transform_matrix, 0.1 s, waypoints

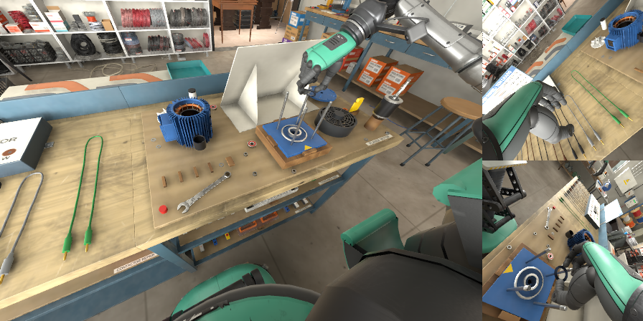R 443 -395 201, 13 0 -99, 1 100 0, 15, tips 18 26 107, 18 66 108, 6 45 65, -10 42 57, -22 42 52. L 378 325 275, -1 0 -100, -98 18 1, 40, tips 15 -19 124, 21 -74 126, 4 -75 125, -12 -75 122, -27 -77 109. Base. Head -25 43. Camera 136 -35 415, 56 -31 -77, -41 -91 6
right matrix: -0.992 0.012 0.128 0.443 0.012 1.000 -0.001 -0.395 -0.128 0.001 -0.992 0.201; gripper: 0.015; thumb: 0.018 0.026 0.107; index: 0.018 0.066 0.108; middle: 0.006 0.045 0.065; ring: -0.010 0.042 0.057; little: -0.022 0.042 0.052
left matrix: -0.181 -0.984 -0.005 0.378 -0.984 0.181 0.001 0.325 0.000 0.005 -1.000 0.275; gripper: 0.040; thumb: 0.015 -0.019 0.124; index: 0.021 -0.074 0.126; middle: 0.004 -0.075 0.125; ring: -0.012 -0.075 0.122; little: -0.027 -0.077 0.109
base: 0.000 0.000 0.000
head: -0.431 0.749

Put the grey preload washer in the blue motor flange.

right matrix: -0.992 0.049 0.120 0.446 0.049 0.999 -0.005 -0.399 -0.120 0.001 -0.993 0.176; gripper: 0.000; thumb: 0.017 0.029 0.105; index: 0.018 0.061 0.106; ring: -0.010 0.043 0.057; little: -0.021 0.041 0.053
left matrix: -0.170 -0.985 -0.006 0.378 -0.985 0.170 -0.008 0.325 0.009 0.004 -1.000 0.275; middle: 0.004 -0.074 0.125
